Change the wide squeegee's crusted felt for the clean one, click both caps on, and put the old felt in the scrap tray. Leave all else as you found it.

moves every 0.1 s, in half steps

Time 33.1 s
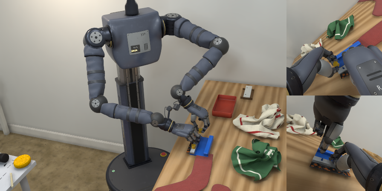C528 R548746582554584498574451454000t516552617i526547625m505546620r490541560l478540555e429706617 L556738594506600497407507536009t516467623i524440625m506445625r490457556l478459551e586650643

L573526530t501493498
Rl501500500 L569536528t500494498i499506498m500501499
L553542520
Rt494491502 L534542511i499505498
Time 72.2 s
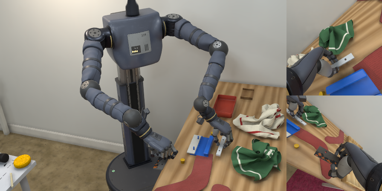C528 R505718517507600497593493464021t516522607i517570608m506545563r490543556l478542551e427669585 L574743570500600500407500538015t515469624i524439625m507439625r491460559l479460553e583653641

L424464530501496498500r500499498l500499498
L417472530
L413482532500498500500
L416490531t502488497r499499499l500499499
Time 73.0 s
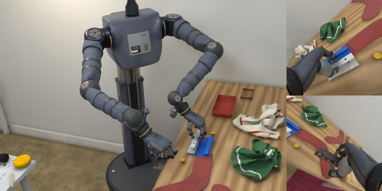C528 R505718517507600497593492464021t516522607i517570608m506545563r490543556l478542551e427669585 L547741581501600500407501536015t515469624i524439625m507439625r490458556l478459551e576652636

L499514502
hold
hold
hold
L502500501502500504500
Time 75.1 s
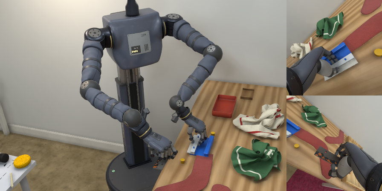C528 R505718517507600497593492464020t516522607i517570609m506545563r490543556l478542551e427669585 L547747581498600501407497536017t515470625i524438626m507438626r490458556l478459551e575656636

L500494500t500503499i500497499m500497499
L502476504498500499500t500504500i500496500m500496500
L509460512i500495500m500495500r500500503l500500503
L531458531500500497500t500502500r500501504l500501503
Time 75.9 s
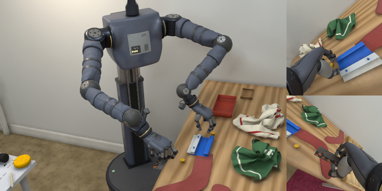C528 R505718517507600497593492464020t516522607i517570609m506545563r490543556l478542551e427669585 L561738596502600499407502537028t515475624i524432626m506431625r490460564l478460557e590647647

L565506570499500494500r500500502
L548514552499500494500
L532518534l500500501
L515512517
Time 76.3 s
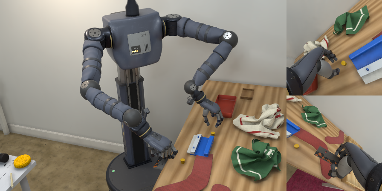C528 R505718517507600497593492464020t516522607i517570609m506545563r490543556l478542551e427669585 L572740607505600498407505537028t515475624i523432626m506431625r490460566l478460558e598647656

hold
Ll501501501
hold
L498502496
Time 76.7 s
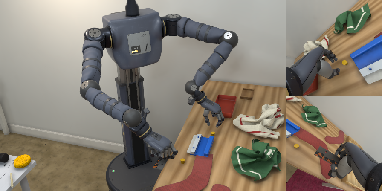C528 R505718517507600497593492464020t516522607i517570609m506545563r490543556l478542551e427669585 L572741608505600498407505537028t515475624i523432626m506431625r490460566l479461560e599647657

L495514481498502499500
L492526464
L493534467500500497500
L496536479t500496500i500505500m500504500
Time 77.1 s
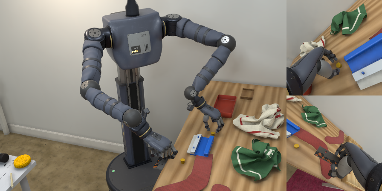C528 R505718517507600497593492464020t516522607i517570609m506545563r490543556l478542551e427669585 L571746602506600498407507537028t515475624i523432626m506432625r490460566l479461560e595651653

L497528490t500495500i500506500m500505500
L500518497t500495500i500506500m500505500
L500510503t500496500i500506500m500505500
Lt500496500i500506500m500505500
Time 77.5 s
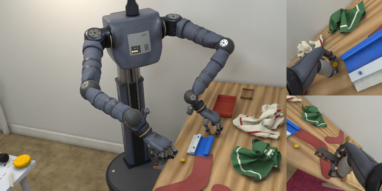C528 R505718517507600497593492464020t516522607i517570609m506545563r490543556l478542551e427669585 L571750601506600498407507537016t515470624i523439626m506437625r490460566l479461560e593654651

L500500500t500496500i500506500m500505500
Lt500501500i500502500m500505500
Lt500496499i500503499m500502499
Lt501490497i499505498m500503498r500500498l500499498
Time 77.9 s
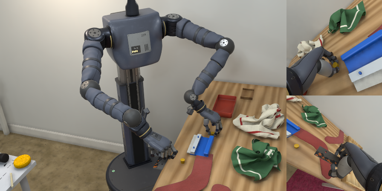C528 R505718517507600497593492463020t516522607i517570609m506545563r490543556l478542551e427669585 L571750601506600498407507537013t515470625i524442626m507441626r490460566l479461560e593654651

L500498500t502484495i499507497m499505497r500500497l501500497
L496484499t502484495r500500497l501500497
L489466494i499507497m499506497r500500497l501500497
L470456487m500507497r500500497
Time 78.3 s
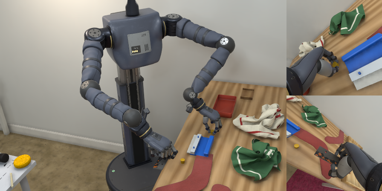C528 R505718517507600497593493464020t516522607i517570609m506545563r490543556l478542551e427669585 L570746600506600498407507537010t515467624i524443625m506441625r490460562l479461556e593652651

L447454477r500500497l500500498
L430462469i498507498r500500497l500500498
L429476468
L439490471r500499497l500499498
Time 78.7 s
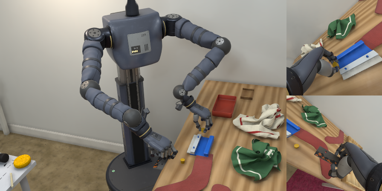C528 R505718517507600497593492464020t516522607i517570609m506545563r490543556l478542551e427669585 L555739594506600498407507537010t515467624i524443625m506441625r491460559l479461553e587650644

Rt499503498i502493497 L453504479
L476514489
L491518496i498508497r499499499l500499499
L498512499
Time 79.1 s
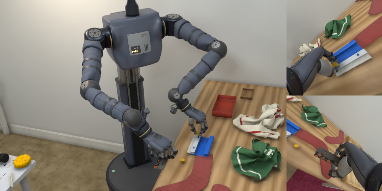C528 R505718517507600497593492464020t516522607i518570609m506545563r490543556l478542551e427669585 L551741592507600498407507537010t515467624i524443625m506441625r490459557l479459552e581653640

hold
Lr500498499l500499499
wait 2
L502504501
L502510501500502500500
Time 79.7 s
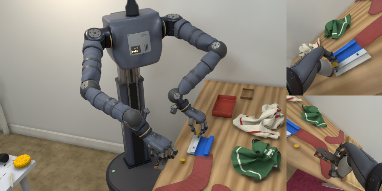C528 R505718517507600497593492464020t516522607i518570609m506545563r490543556l478542551e427669585 L551742592506600498407507537010t515467624i524443625m506441625r490457556l478458551e581653640

L500512500
L500508500
L500504500
hold
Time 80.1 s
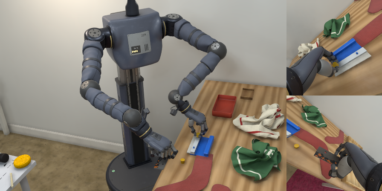C528 R505718517507600497593492464020t516522607i518570609m506545563r490543556l478542551e427669585 L551744592506600498408507538010t515467624i524443625m506441625r490457556l478458551e581654640

hold
hold
L500502500t500493498i499504499m500503499
L500504500t499500500i500501500m500501500
Lt500502500i500499500m500499500
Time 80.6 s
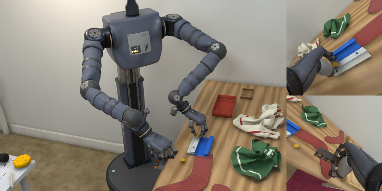C528 R505718517507600497593492464020t516522607i518570609m506545563r490543556l478542551e427669585 L551744592506600498408507538010t515467624i524443626m506441625r490457556l478458551e581655640

Lt500503500i500497500m500497500
L500496500t501503500i500496500m500496500
Rt501503498i500494497 L500494500t500507500i500489500m500491500r500501502l500501501
L502488501499500502500t500506500m500492500r500503503l501503503
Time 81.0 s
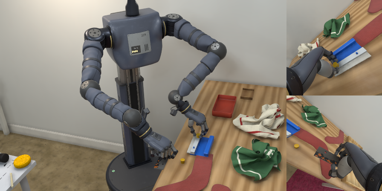C528 R505718517507600497593492464020t516522607i518570609m506545563r490543556l478542551e427669585 L551744592506600498408507538018t515471624i524439626m506437625r490457556l478458551e581654640

L504482501501500506500t500504500r500502506l500501504
L512478497502500507500r500501504l500501503
L522480491504500505500l500499504
L526488489504500505500r500500502l501501504
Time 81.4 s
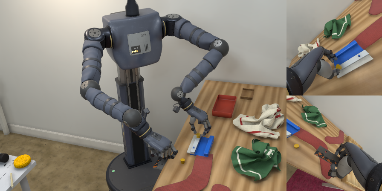C528 R505718517507600497593492464021t517522607i517570608m506545563r490543556l478542551e427669585 L553740591503600499408503538031t515476624i524430626m506430625r490460562l478460556e584651642

L526498489502500504500r500500502l501501504
L516514495500500503500r500500502
L506526499r500500502
L500532500r500500502
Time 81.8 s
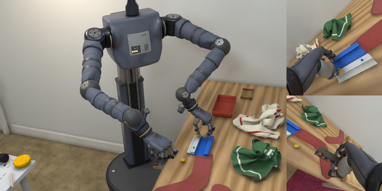C528 R505718517507600497593492464021t517522607i517570608m506545563r490543556l478542551e427669585 L557741589500600499408500538031t515476624i524430626m506430625r490460564l479461559e586651643

L500538503r500500502
L502540504
Lt502502502
L508538503t503503502
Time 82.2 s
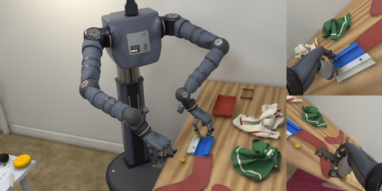C528 R504717518507600497593492464021t517522607i517570608m506545563r490543556l478542551e427669585 L556741589499600498408499538028t513474623i524430626m506430625r490460566l479461560e586652643

Lt503504503
L506534505t504503503
L505518506t505504503
L502498504
